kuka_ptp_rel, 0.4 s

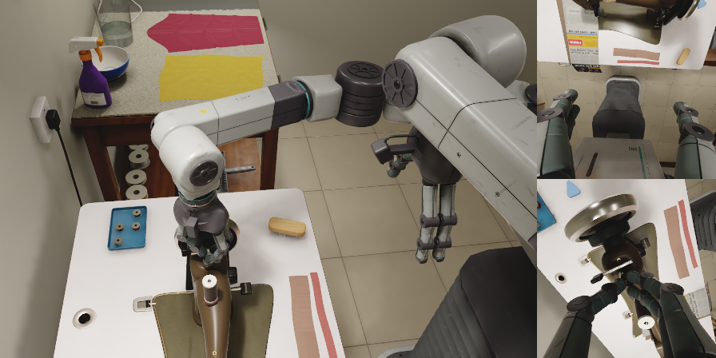R joints 99 21 -82 47 -94 98 48, 701 -152 244, -4 1 -100, -93 38 4, 0, tips 0 -9 145, 12 8 147, -12 8 147. L joints 140 17 -99 86 -51 97 -22, 414 -31 479, 0 0 -100, 0 -100 0, 126, tips 0 75 145, 12 -74 147, -12 -74 147. Torso joints 230. Camera 688 349 964, -13 -68 -72, -99 14 4

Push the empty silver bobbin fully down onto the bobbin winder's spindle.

R: PTP_REL {A1 -0.85, A2 -0.17, A3 -0.24, A4 -0.38, A5 -0.23, A6 -0.92, A7 -0.25}
L: PTP_REL {A1 -0.08, A2 -0.07, A3 -0.06, A4 -0.21, A5 -0.03, A6 0.04, A7 -0.15}
